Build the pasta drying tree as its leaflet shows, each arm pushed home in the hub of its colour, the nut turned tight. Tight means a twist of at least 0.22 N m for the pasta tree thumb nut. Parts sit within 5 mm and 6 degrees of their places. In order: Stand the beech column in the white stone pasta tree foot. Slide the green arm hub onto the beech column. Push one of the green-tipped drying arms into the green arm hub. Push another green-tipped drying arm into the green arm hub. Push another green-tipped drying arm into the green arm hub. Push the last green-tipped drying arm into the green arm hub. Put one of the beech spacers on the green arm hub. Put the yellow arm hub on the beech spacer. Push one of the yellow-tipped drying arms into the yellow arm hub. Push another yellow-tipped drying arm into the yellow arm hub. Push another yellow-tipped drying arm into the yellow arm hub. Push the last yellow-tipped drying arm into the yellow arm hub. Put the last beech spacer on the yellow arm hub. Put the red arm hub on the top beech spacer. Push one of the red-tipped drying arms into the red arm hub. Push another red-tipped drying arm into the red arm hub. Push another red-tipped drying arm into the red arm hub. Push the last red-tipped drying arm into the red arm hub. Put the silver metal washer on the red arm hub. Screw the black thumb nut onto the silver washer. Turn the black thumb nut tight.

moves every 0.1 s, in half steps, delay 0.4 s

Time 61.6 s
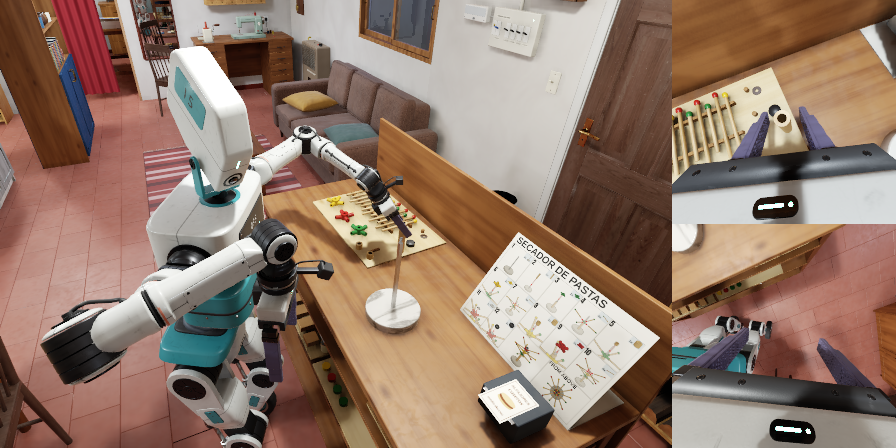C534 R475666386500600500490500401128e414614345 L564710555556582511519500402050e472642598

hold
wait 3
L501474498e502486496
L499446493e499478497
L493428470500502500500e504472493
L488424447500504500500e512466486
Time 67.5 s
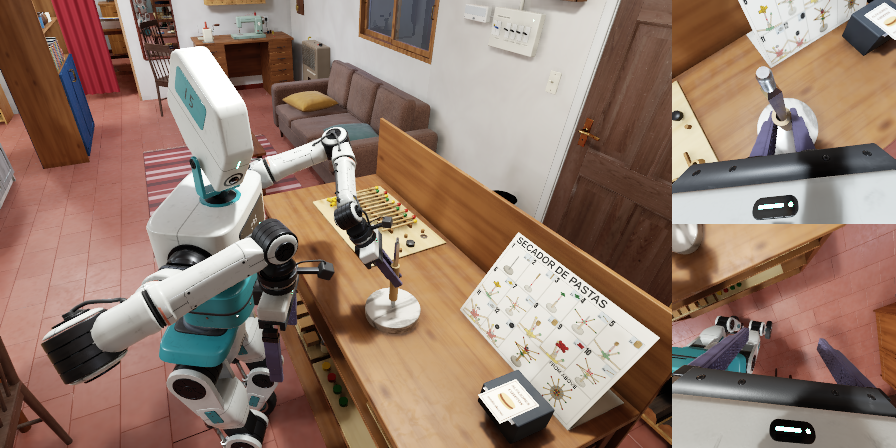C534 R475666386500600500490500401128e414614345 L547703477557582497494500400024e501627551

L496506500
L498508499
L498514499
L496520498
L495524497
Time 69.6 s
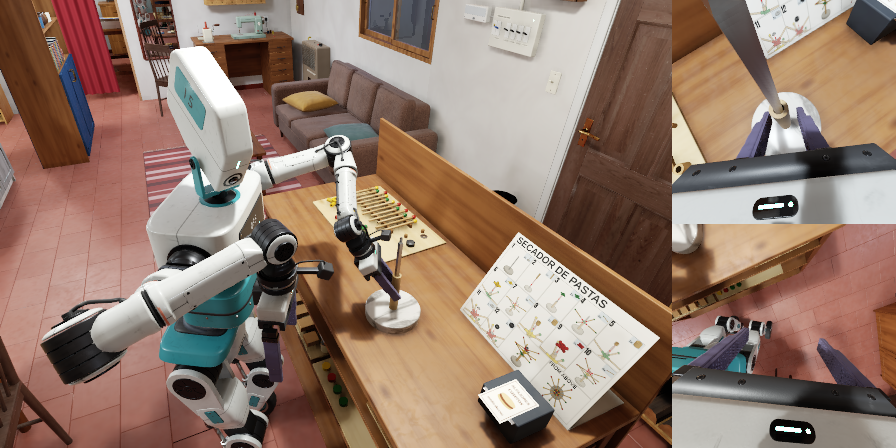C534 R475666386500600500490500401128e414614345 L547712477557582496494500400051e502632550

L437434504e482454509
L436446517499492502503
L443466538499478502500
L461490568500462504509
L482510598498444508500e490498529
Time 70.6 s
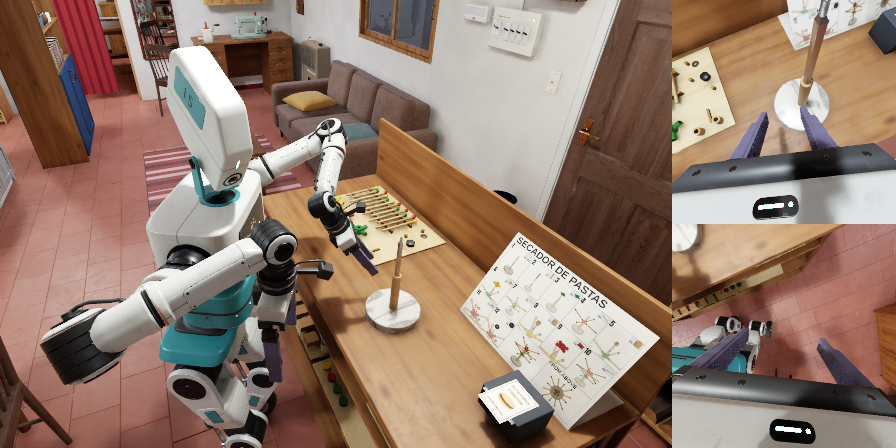C534 R475666386500600500490500401128e414614345 L528698495553584513528498404065e496621560

L493522613496430507500e476522557
L493522613495430506506e470524559
L492520610495430502500e465524561
L492520610494430499506e461528561
L493522608492432498500e456524556
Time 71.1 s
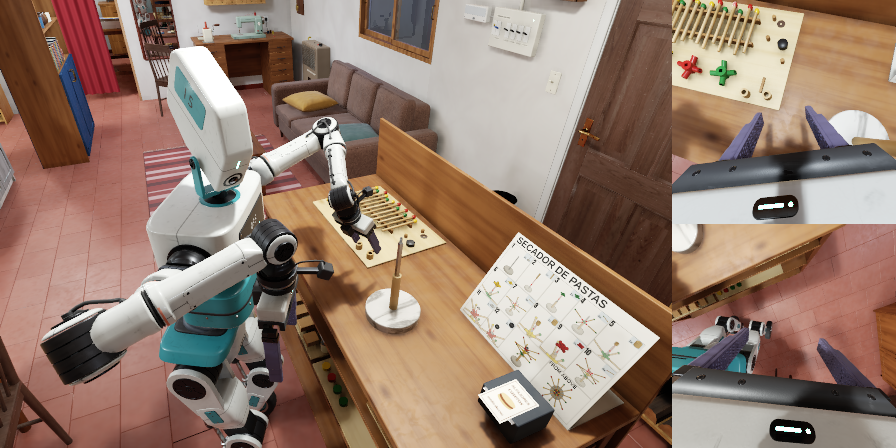C534 R475666386500600500490500401128e414614345 L526704531524589540587499450079e490627574

L494522606492432498507
L494520605494430499500
L493522599494432499506
L495524594494434499500
L497528572496448500500
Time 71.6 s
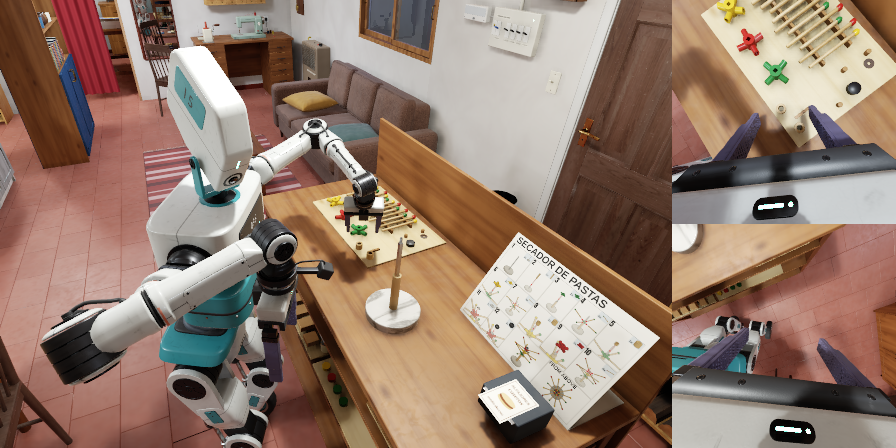C534 R475666386500600500490500401128e414614345 L524710559498592540600498509097e479634591

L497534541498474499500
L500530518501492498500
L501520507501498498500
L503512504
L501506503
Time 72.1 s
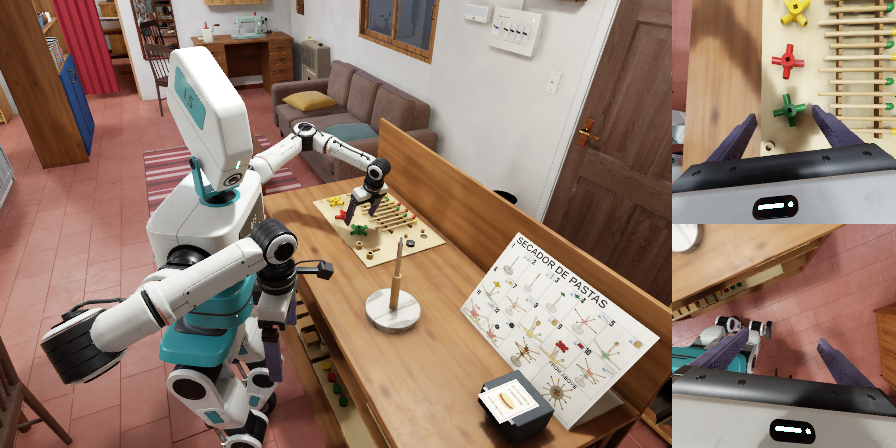C534 R475666386500600500490500401128e414614345 L522718583477594526577501563104e471641598

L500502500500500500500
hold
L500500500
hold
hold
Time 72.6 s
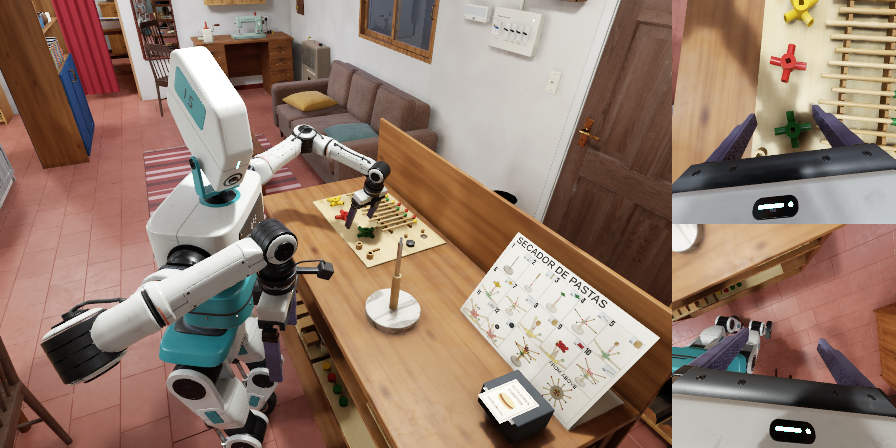C534 R475666386500600500490500401128e414614345 L522721585477594526577501564104e471642598

L503500499500516500500e497492501
L507500499500534500500
L512498499500550500500
L512500499500560500500
L513500497500564500500
L513498496500564500500
L513498496500564500500
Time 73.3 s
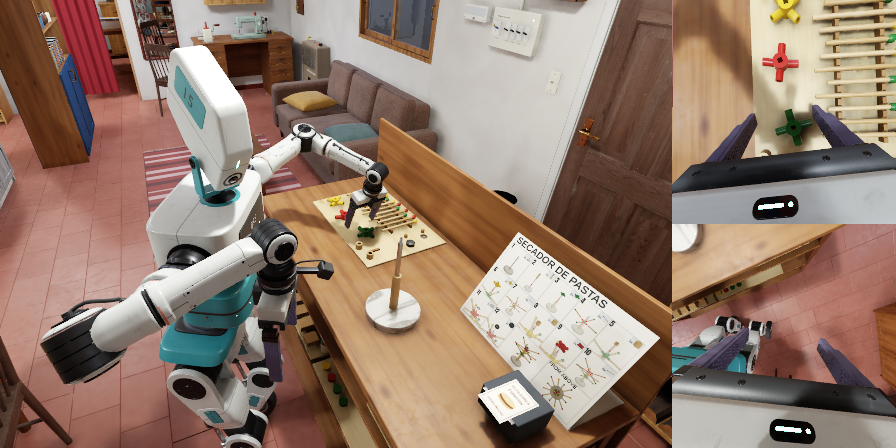C534 R475666386500600500490500401128e414614345 L524721585484594531590501544104e470641599

L513500496500564500500e472502515
L513500496500562500500e470504516
L513500493500562500500e467510517
L513500491500564500500e462512519
L511500492500562500500e463508515
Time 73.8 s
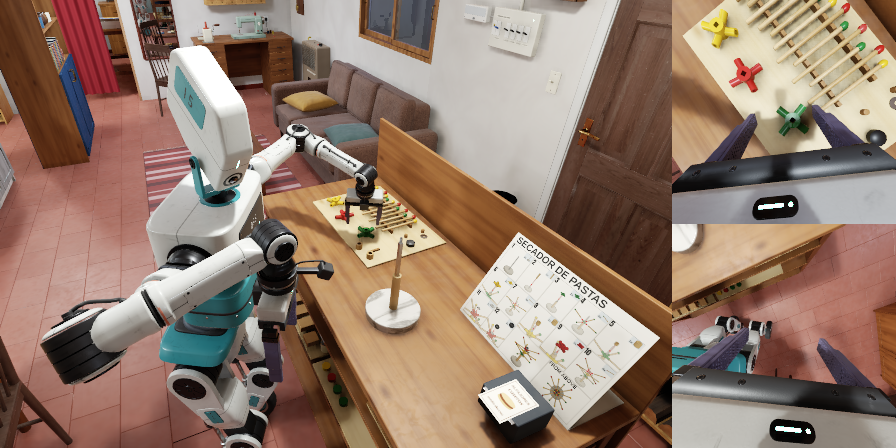C534 R475666386500600500490500401128e414614345 L527721584506594534599500483104e463642603

L507500495500548500500e472508511
L506500496500532500500e480510508
L504500497499518502500
L501500498500510500500
hold
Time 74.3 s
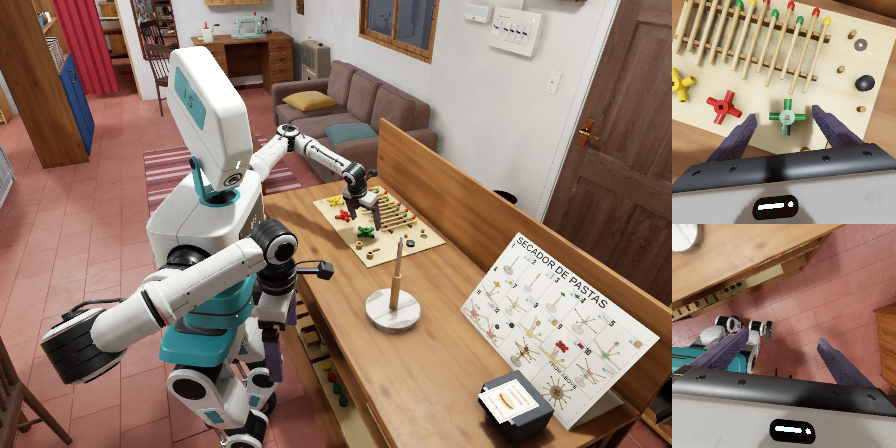C534 R475666386500600500490500401128e414614345 L531721582524594525572500431104e454645607

L500500500500502500500
hold
hold
hold
L500522500
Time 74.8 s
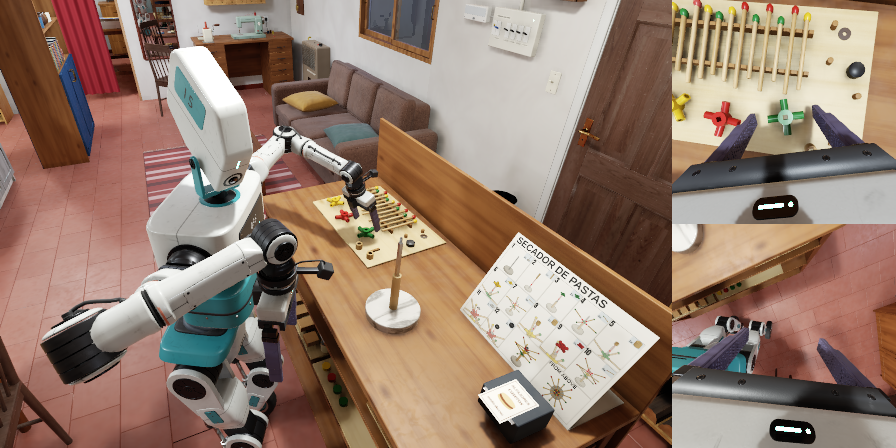C534 R475666386500600500490500401128e414614345 L531721581526594523566500425104e452646608

L501546498
L503552499
L503546499497502501500
L499528497
hold
L500500500
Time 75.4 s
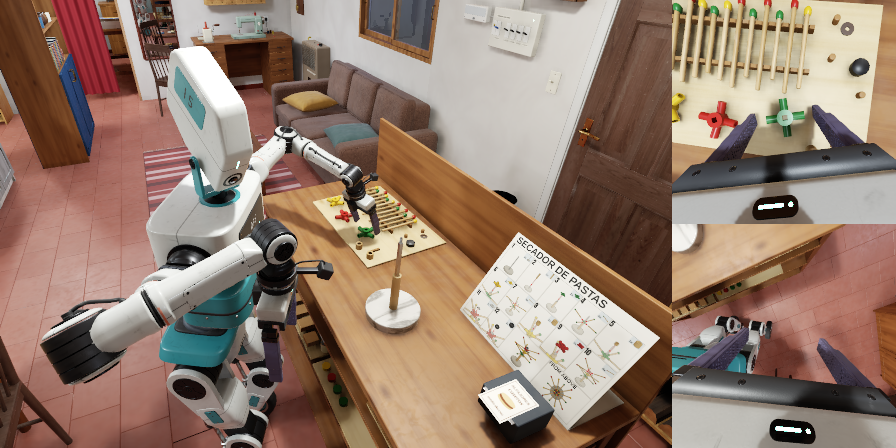C534 R475666386500600500490500401128e414614345 L531728581526594523567500425104e454647607

L500500500500500500460
L500500500500500500460
L500500500500500500460
L500500500500500500460
L500500500500500500460
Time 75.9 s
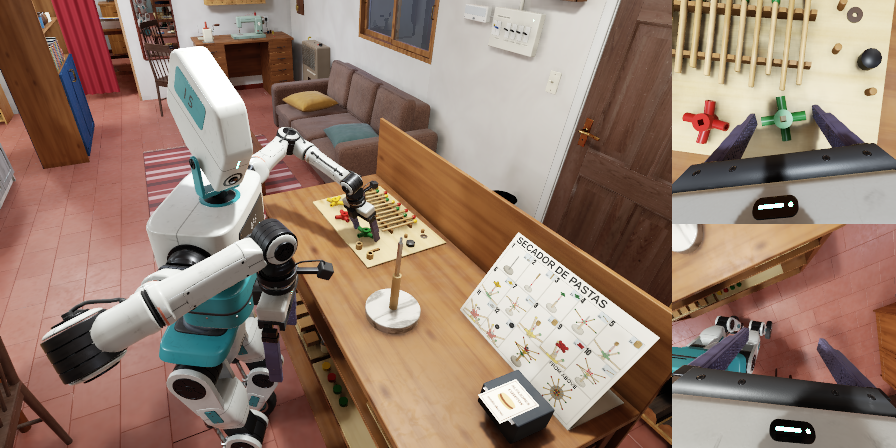C534 R475666386500600500490500401128e414614345 L531732581525594522566500425104e455647607

L500500500500500500490
L500500500500500500490
L500500500500500500490
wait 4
L501474498
L502446492
L505434464500502500500
L509432437502504501500
L514430418502506501500
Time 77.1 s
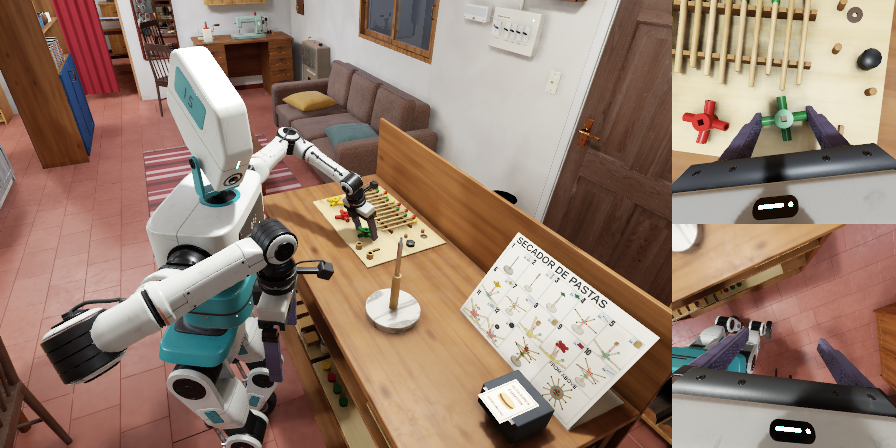C534 R475666386500600500490500401128e414614345 L531730581526594522566500425080e454647607

L514430409500508500500
L514430406500508500500
L514430406500506500500
L514430404498506499500
L514432404498508499500e552450446
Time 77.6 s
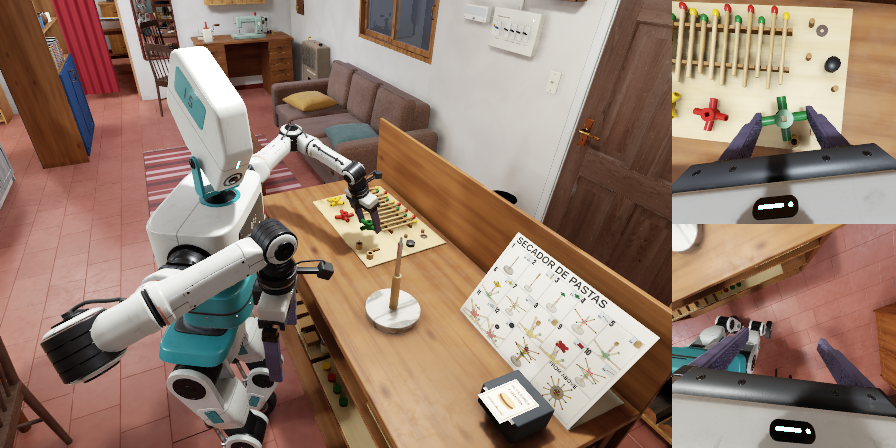C534 R475666386500600500490500401128e414614345 L534711563527594521562500422080e464640602

L514432406500508500500
L514430406500508500500
L514430406500508500500
L515430407498508499500e535454426
L515430407498508499500e531456421
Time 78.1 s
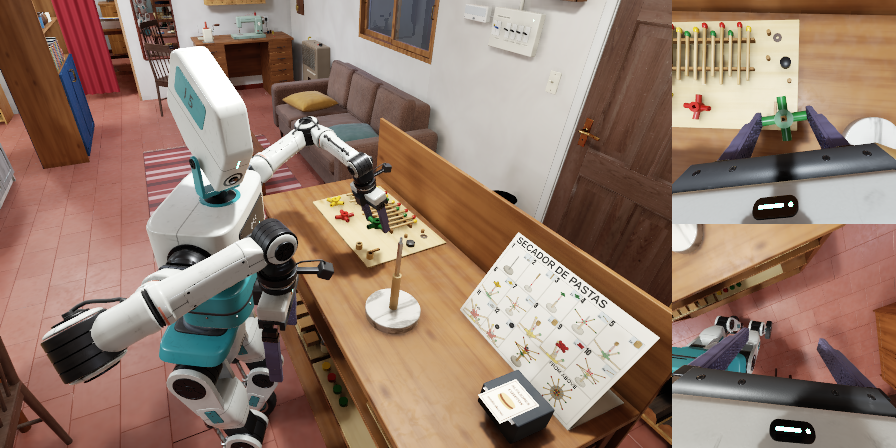C534 R475666386500600500490500401128e414614345 L538691537528594520557500418080e480627587

L514430406500508500500e525460419
L513434408500506500500e522464417
L513438412499506497500e515468420
L513444421499508497500e510472427
L512450428500508500500e505478428
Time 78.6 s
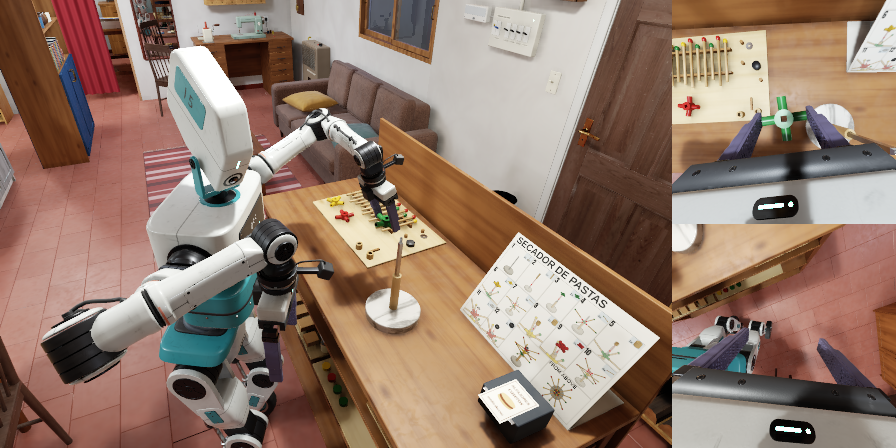C534 R475666386500600500490500401128e414614345 L542672510529594517551500414080e490615566

L512454428498506499500e504482426
L510460427499504497500e500486424
L508472444501504498500e499490439
L506484465
L504492482
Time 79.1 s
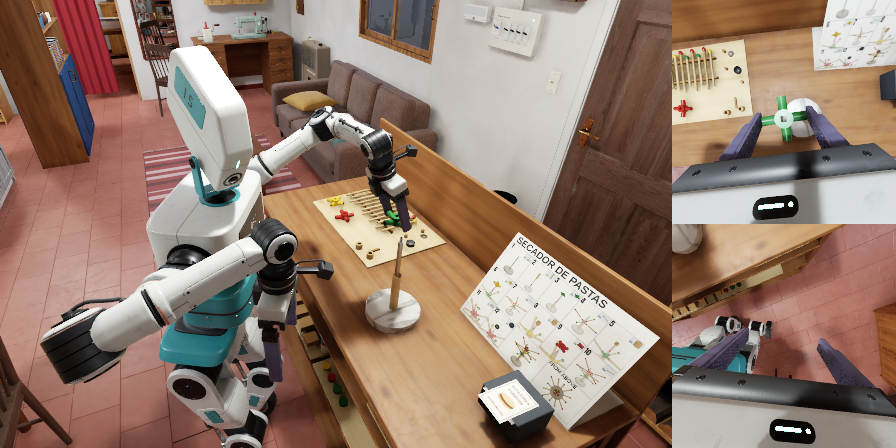C534 R475666386500600500490500401128e414614345 L546656488530594515545500411080e493608544

L503498490
hold
L501500498
hold
hold
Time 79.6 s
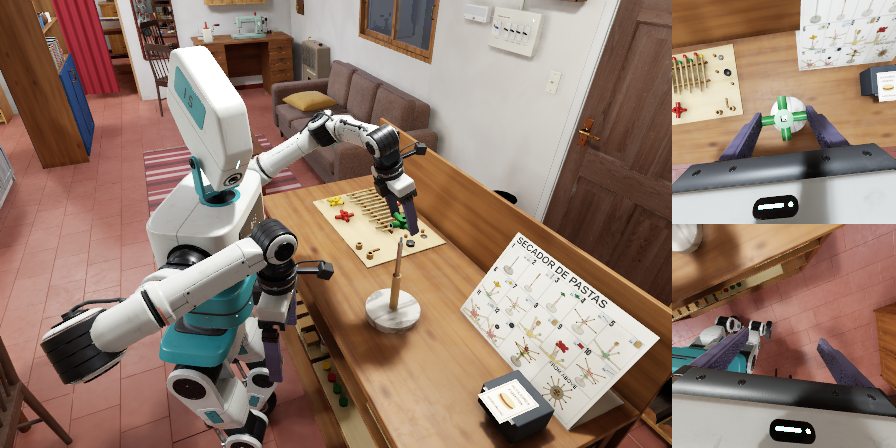C534 R475666386500600500490500401128e414614345 L547652479530594515544500410080e493607533

hold
L496518498
L494538499500502500500
L497542501
L498536499
L498532499
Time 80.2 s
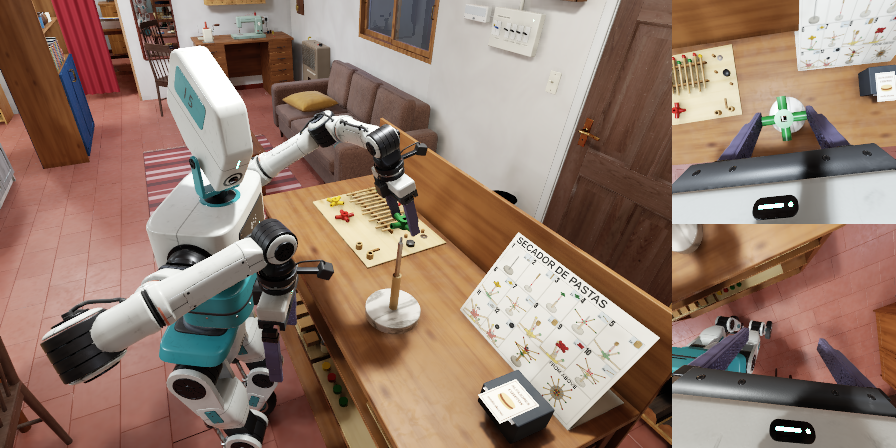C534 R475666386500600500490500401128e414614345 L547654478531594515544500410080e493607533

L500530500
L500530500e503506508
L500536500
L500548500
L499566497
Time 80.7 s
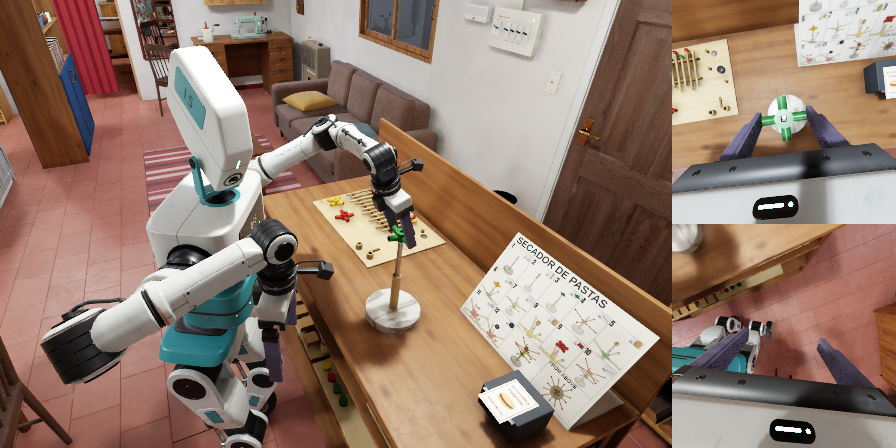C534 R475666386500600500490500401128e414614345 L547664478531594515543500410080e496611536

L499574497
L499574497e513528506
L499570497e510526507
L499564497e510526503
L499548497e508520502
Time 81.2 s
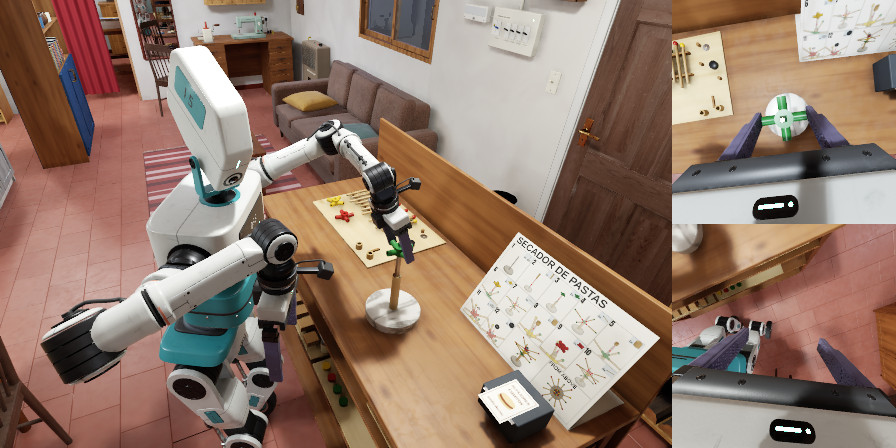C534 R475666386500600500490500401128e414614345 L547679478531594515543500410080e499617538

L499532497e504512500
L499516497
hold
hold
L499504497
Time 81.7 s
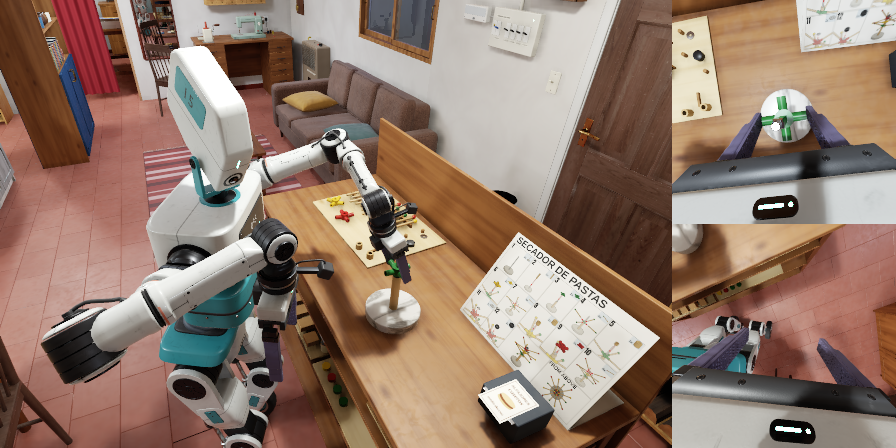C534 R475666386500600500490500401128e414614345 L547695478531594515543500410080e501623538

L499508497
hold
hold
L499508497499500502519
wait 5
L500492500
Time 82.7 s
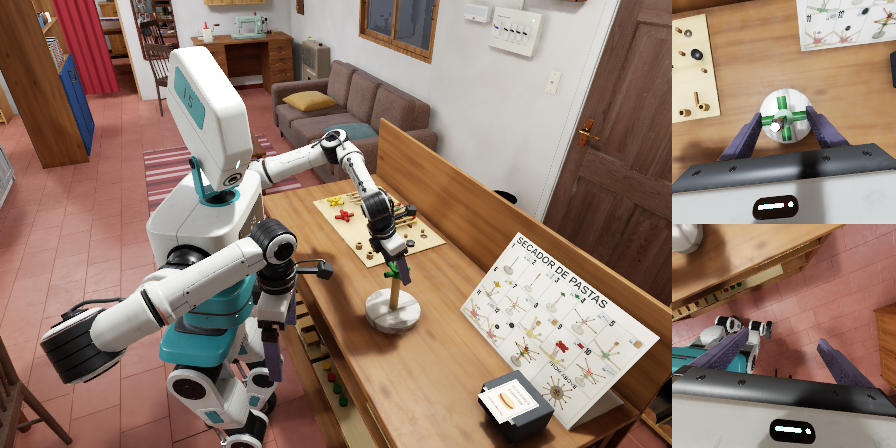C534 R475666386500600500490500401128e414614345 L547695478531594515543500410080e501623539

L492468498
L481444493
L463432484
L450436484500500500494
L451462518
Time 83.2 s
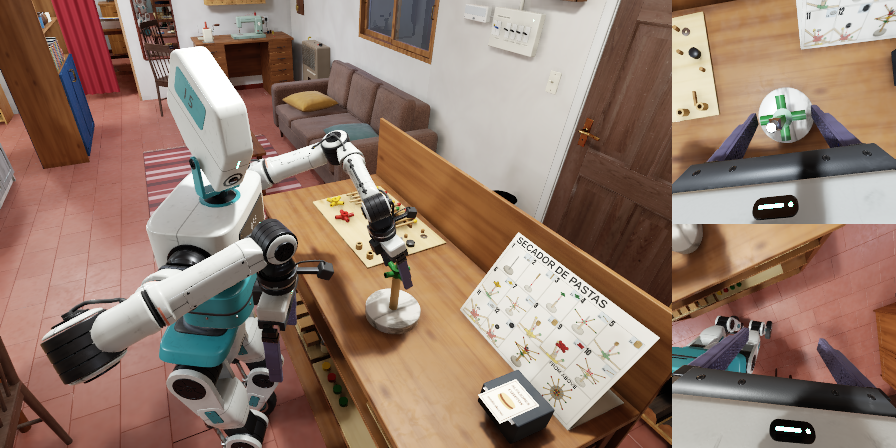C534 R475666386500600500490500401128e414614345 L546693477531594514543500410099e501622538

L458494557499500502487e487484563
L464516589497500505500e484500595
L471528611499500506492e478514610
L482536621499500506500e470526617
L492536623499498506493e462534615
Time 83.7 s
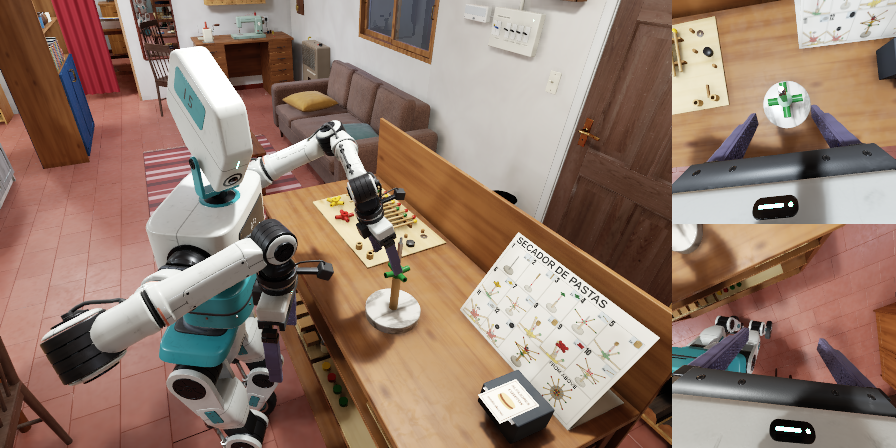C534 R475666386500600500490500401128e414614345 L535680478531594514543499410088e497615545

L504534616e459534600
L514532606500500504493
L521530600500500504500
L529530602500498504492
L537532606500498504500
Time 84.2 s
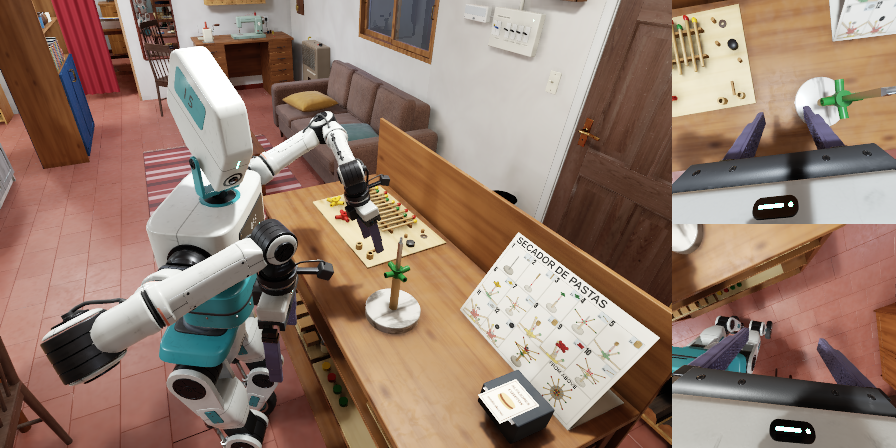C534 R475666386500600500490500401128e414614345 L530689510527595512543499410071e488622576

L542532608500500504492
L544532609500500504500e463526538
L545532610499500502493e467522530
L545532610499500502500e475524523
L545534610500498504492e484518514
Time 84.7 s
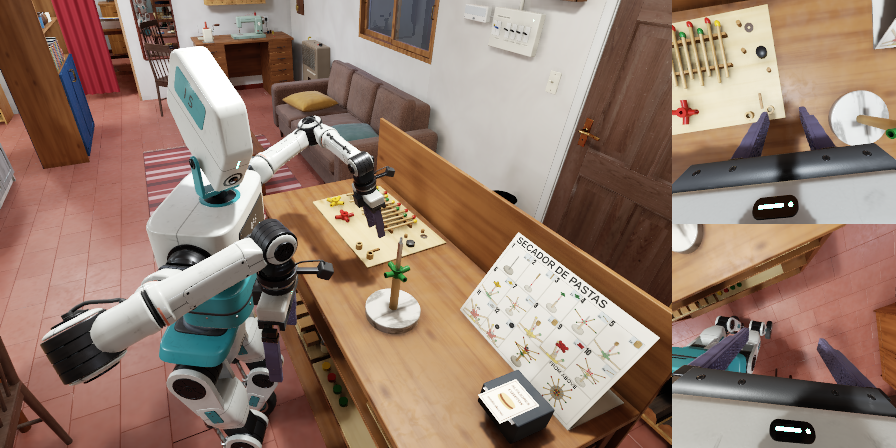C534 R475666386500600500490500401128e414614345 L538698542523597510543499410048e476633593

L545532610
L546532608499500502493
L546532608499500502500
L546532608499500502492
L545534603499500502500
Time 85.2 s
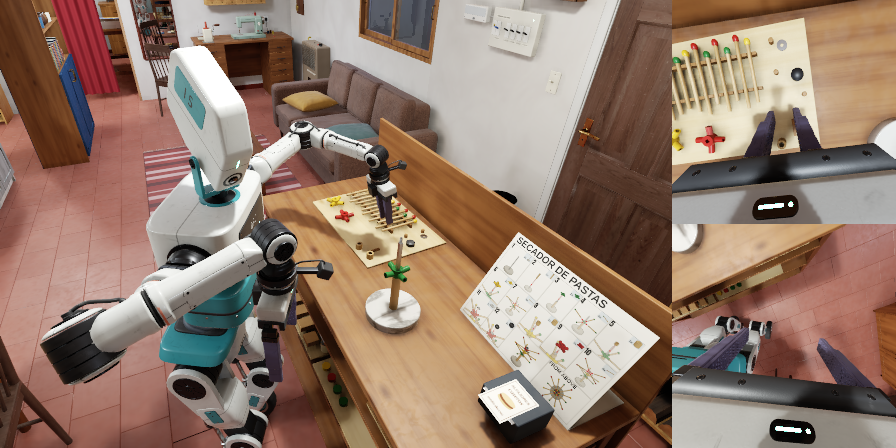C534 R475666386500600500490500401128e414614345 L549707570519598509544500410033e470639599

L541536592501500503500e539514471
L529536559e533512474
L516536526e519510485
L508526511e510512494
L504516506e505510498
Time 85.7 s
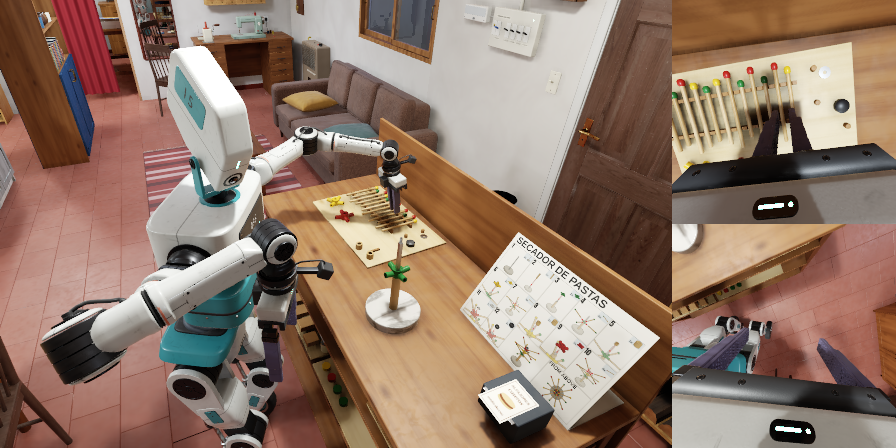C534 R475666386500600500490500401128e414614345 L561716600516599507544499410018e477644594

L504508502
L503504499
hold
hold
hold
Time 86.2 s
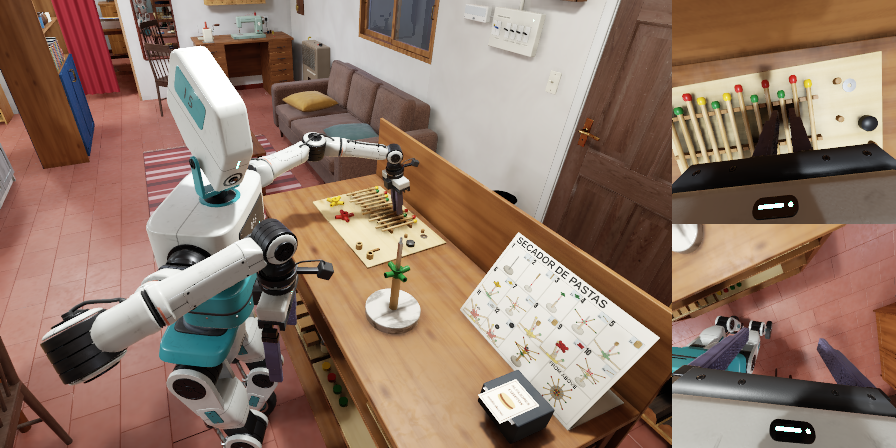C534 R475666386500600500490500401128e414614345 L564724607515598508544500410018e480647592

L500516500
L500532500498498499500
L502538501
L502534501
L501522498
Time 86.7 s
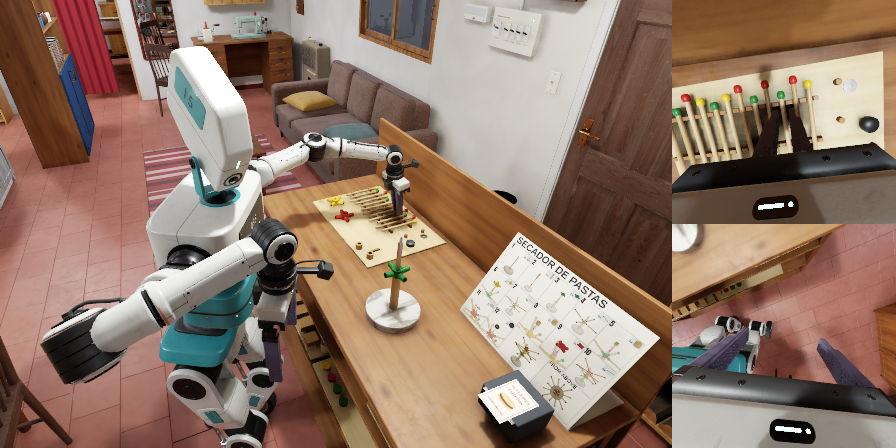C534 R475666386500600500490500401128e414614345 L564726607516598508544500410018e480647592

hold
hold
L497500501500500500482
hold
L500500500
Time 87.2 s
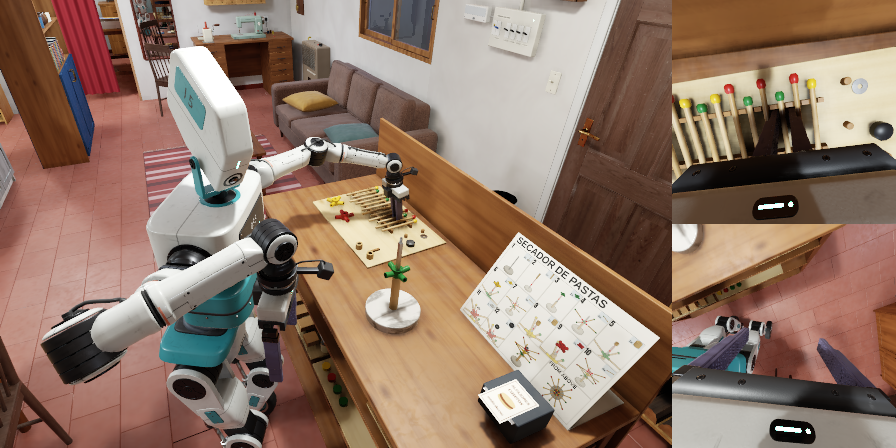C534 R475666386500600500490500401128e414614345 L564732607516598507544499410018e481650591

hold
hold
hold
hold
hold
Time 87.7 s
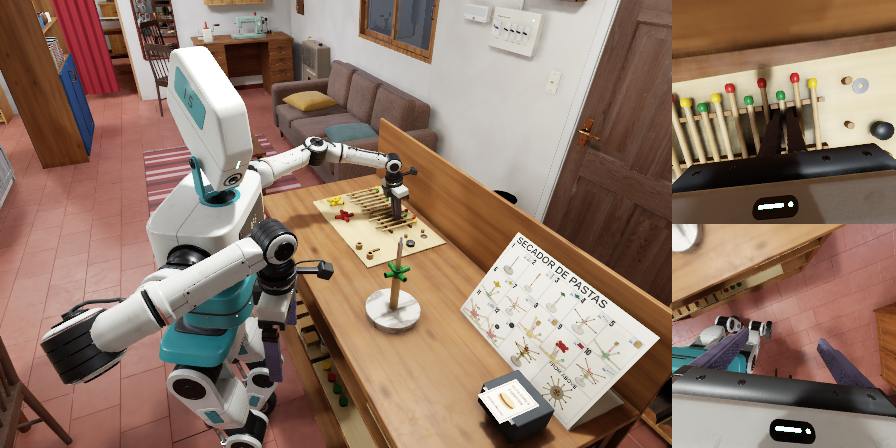C534 R475666386500600500490500401128e414614345 L564732607516598507545499411009e481650591

L502474496
L502448487
L505444455497500501500
L510454418496500500500e505472494
L515460394494500499500e511472487
L515462385491500500500e516478481
L516462383489500499500e521480477
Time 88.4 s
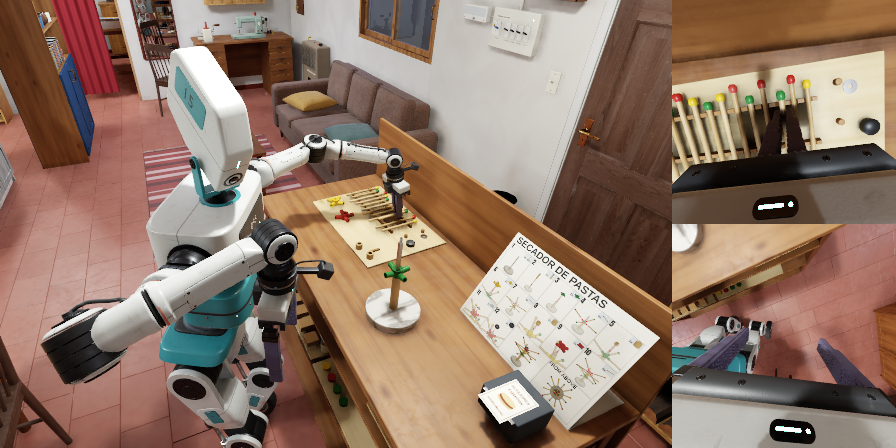C534 R475666386500600500490500401128e414614345 L565724602516598506544498410009e480647592

L517462381489500499500
L515462380492500498500
L515464380492502498500
L517462381492502498500
L516462383491500500500e532476449
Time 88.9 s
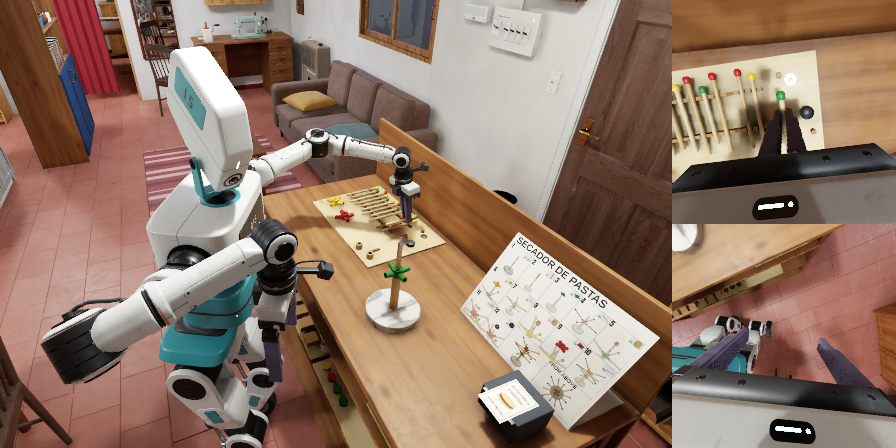C534 R475666386500600500490500401128e414614345 L570712567517598498545491411009e485640586

L516462383489500499500
L517462381490500497500
L515462380492500498500
L515462380492500498500
L516462383492500498500e524482425
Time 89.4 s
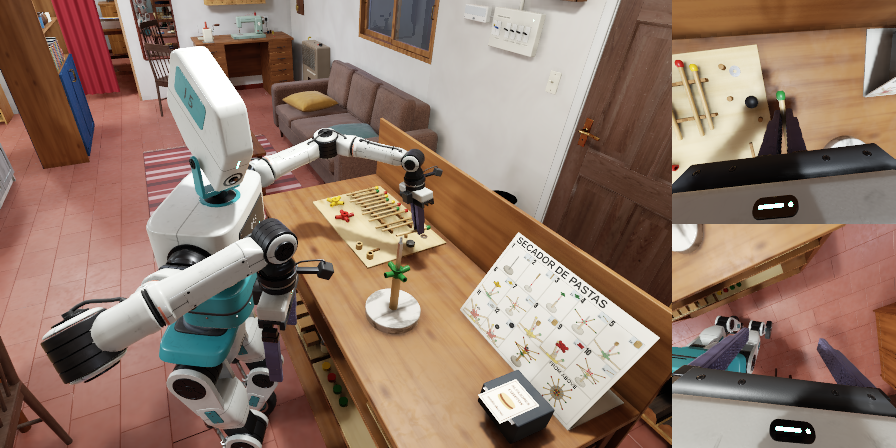C534 R475666386500600500490500401128e414614345 L575701534519598490544483412009e494635574

L514466386492502498500
L510480400493502496500
L504498421495500497500
L498512454
L496522482498500499500
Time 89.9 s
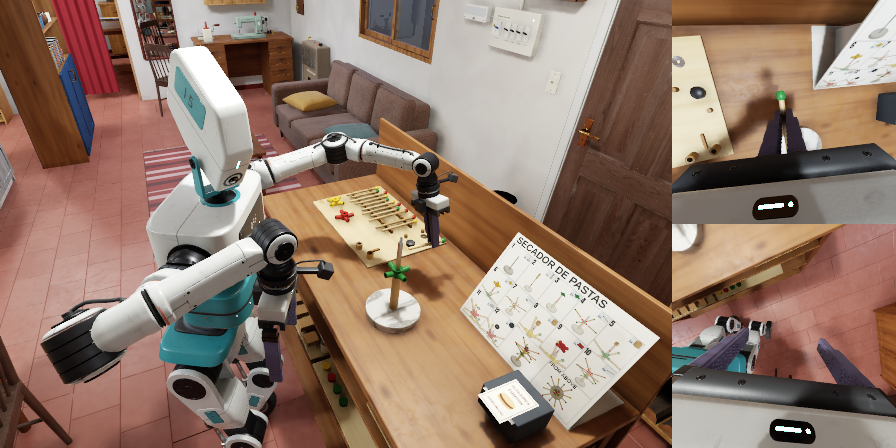C534 R475666386500600500490500401128e414614345 L579692504519597484543477413009e502632553

L496520494
L496512498
hold
L500502500
hold
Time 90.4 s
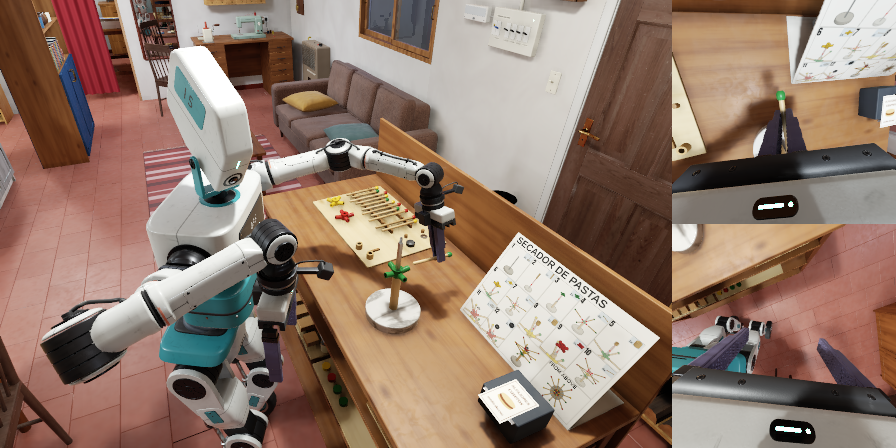C534 R475666386500600500490500401128e414614345 L579695492521596481543474414009e503634548

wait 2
L492502498
L487504498500498500500
L487504498
L490502497
L495502497
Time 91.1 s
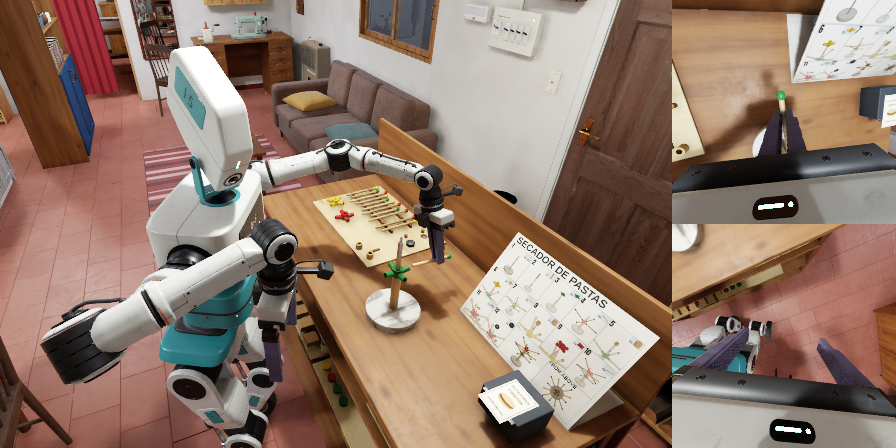C534 R475666386500600500490500401128e414614345 L578695492521596481543474414009e503634548

L496502498
L498504499
L498504499e497494501
L498502499501500498500
L498500499504500493500
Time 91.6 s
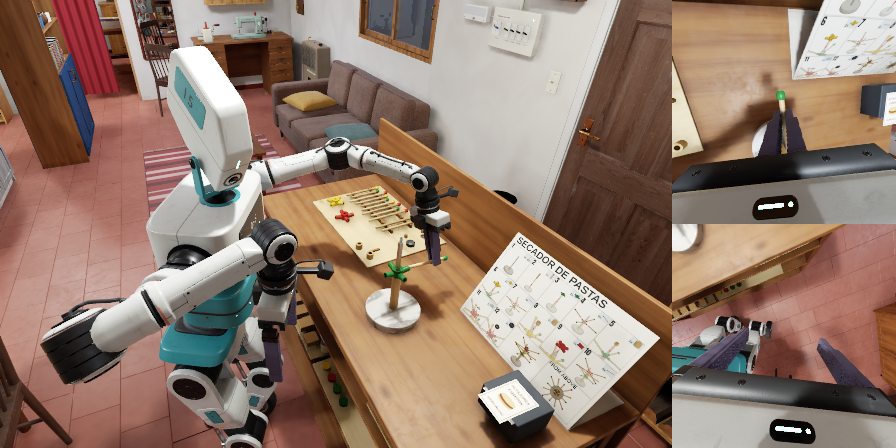C534 R475666386500600500490500401128e414614345 L576696492521596482544474414009e503634550

L498492499507500486500
L495482497511500479500
L489480495512500477500
L486482493509500482500
L485490495504500491500
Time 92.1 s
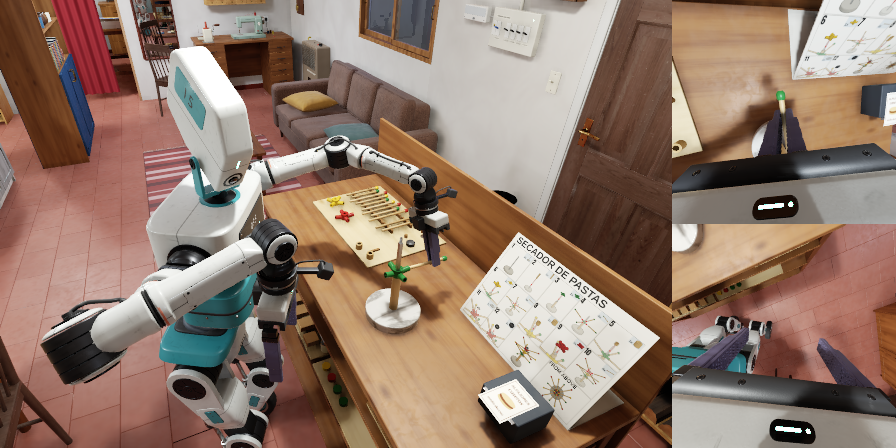C534 R475666386500600500490500401128e414614345 L575696491526595484543474413009e502631552

L487498494
L489502495
L491500496
L495500497
L495500497
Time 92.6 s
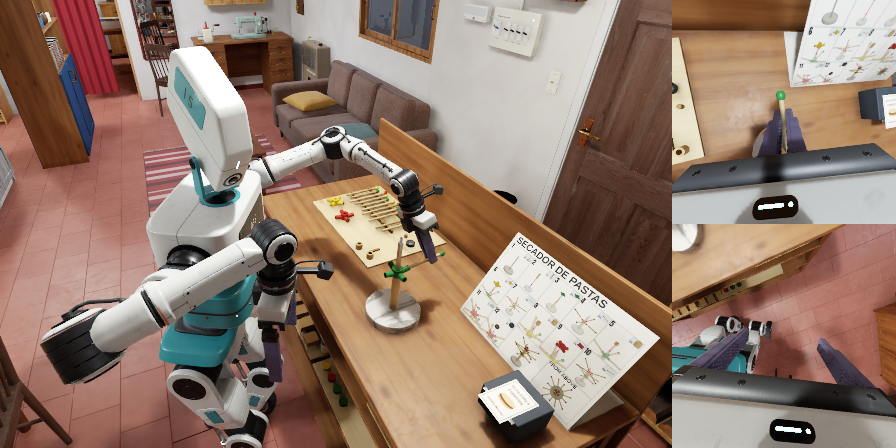C534 R475666386500600500490500401128e414614345 L572692490539592491539474412009e499626555

hold
hold
L495500497499502502517
hold
hold
hold
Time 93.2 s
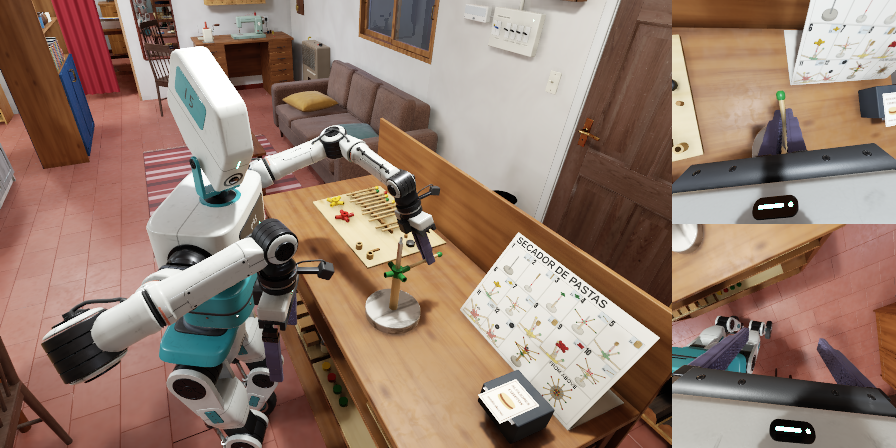C534 R475666386500600500490500401128e414614345 L571692489539592490539474412009e499626555

hold
L502500501500500500500
L496488503
L488464505
L484460528502500501500e484478523
L485482562503500504500e479488546
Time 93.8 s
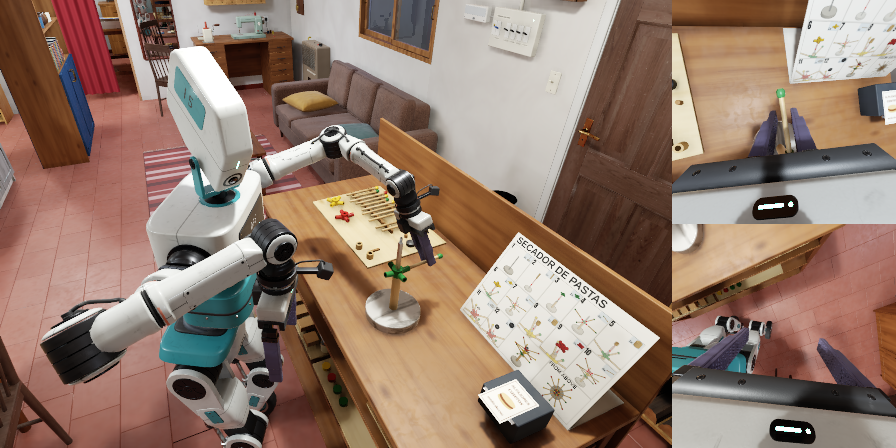C534 R475666386500600500490500401128e414614345 L570692489539592490539474412026e499626555

L488508590504500506500e476504562
L493524608504500506500e471514571
L494530615504500506497e469520572
L493530617505498507497e467522566
L490532618505498507500e465522561
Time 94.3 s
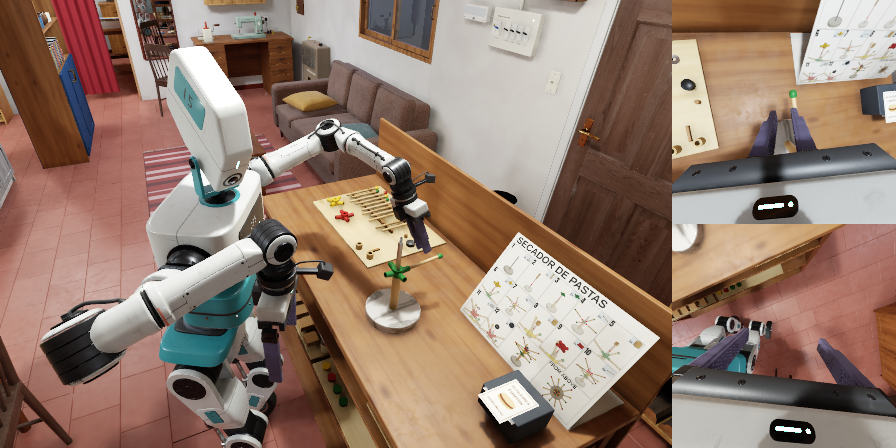C534 R475666386500600500490500401128e414614345 L567687501537593492540476411026e494623565

L492532619505500507500
L493530617505500507500
L493530617505498507500
L493530617505498507500e465518538
L492530619506500505500e470516532
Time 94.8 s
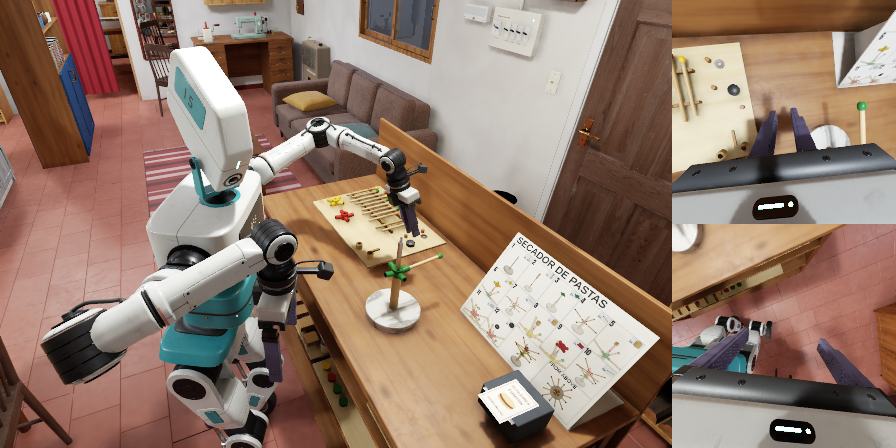C534 R475666386500600500490500401128e414614345 L564696534531595495541482411023e484630584

L493530617506500505500e472518529
L493532617505498507497e478520522
L493530617505498507500e480516517
L493530617506500505500
L493530617506500505500
